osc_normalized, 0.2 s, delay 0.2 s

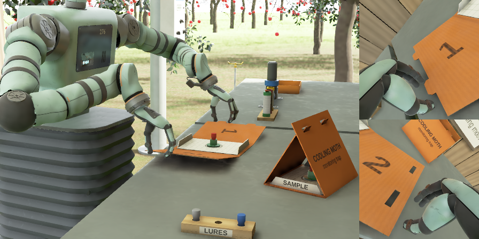R 410 -207 49, 0 0 -100, 100 -9 0, 37, tips 12 15 105, 18 64 105, 3 64 105. L 401 297 34, 0 0 -100, -99 -12 0, 36, tips 12 -15 104, 18 -64 106, 4 -64 105. Base. Camera 989 -1391 409, -39 90 -21, 91 40 0

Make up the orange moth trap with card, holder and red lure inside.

[-0.006, 0.041, 0.031, 0.000, 0.000, 0.000, 0.10, 0.000, 0.000, 0.000, 0.000, 0.000, 0.000, 0.000, 0.000, 0.000, 0.003, -0.042, 0.039, 0.000, 0.000, 0.000, 0.09, 0.000, 0.000, 0.000, 0.000, 0.000, 0.000, 0.000, 0.000, 0.000, 0.000, 0.000, 0.000]
